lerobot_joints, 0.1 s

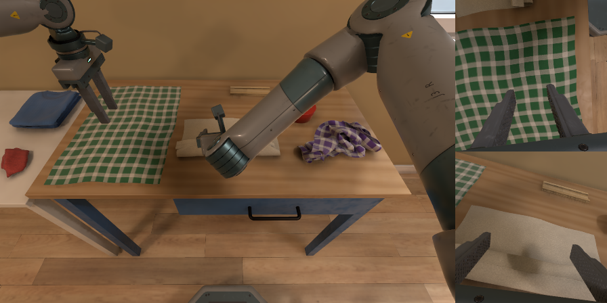R joints 101 6 -125 125 -148 91 128, 608 3 932, 83 0 -56, 6 -100 8, 126. L joints 111 53 -109 102 -78 86 -44, 599 340 1018, 0 0 -100, -100 0 0, 50. Torso joints 690. Base. Head 0 50. Camera 133 2 1410, 63 0 -77, 0 -100 0
{"right_j1.pos": 101.3, "right_j2.pos": 6.0, "right_j3.pos": -124.8, "right_j4.pos": 125.0, "right_j5.pos": -147.6, "right_j6.pos": 91.3, "right_j7.pos": 127.7, "right_grip.pos": 99, "left_j1.pos": 111.3, "left_j2.pos": 52.6, "left_j3.pos": -109.1, "left_j4.pos": 101.6, "left_j5.pos": -77.8, "left_j6.pos": 85.5, "left_j7.pos": -43.7, "left_grip.pos": 39, "t1.pos": 689.6, "forward.pos": 0.0, "left.pos": 0.0, "turn_left.pos": 0.0, "pan.pos": 0.0, "tilt.pos": 50.4}

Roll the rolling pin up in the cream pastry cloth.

{"right_j1.pos": 97.2, "right_j2.pos": 4.4, "right_j3.pos": -127.4, "right_j4.pos": 124.2, "right_j5.pos": -155.7, "right_j6.pos": 98.0, "right_j7.pos": 134.0, "right_grip.pos": 99, "left_j1.pos": 111.3, "left_j2.pos": 52.6, "left_j3.pos": -109.1, "left_j4.pos": 101.6, "left_j5.pos": -77.8, "left_j6.pos": 85.5, "left_j7.pos": -43.7, "left_grip.pos": 39, "t1.pos": 689.7, "forward.pos": 0.0, "left.pos": 0.0, "turn_left.pos": 0.0, "pan.pos": -0.1, "tilt.pos": 50.5}
